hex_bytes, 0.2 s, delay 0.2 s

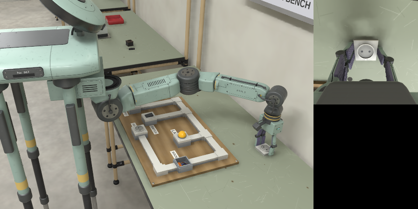R 460 857 1074, 0 100 0, 42 0 -91, 57. Base. Camera 876, 0 52 86, 100 0 0

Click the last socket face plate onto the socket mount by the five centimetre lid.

7EF80778C8008008009B0800800800
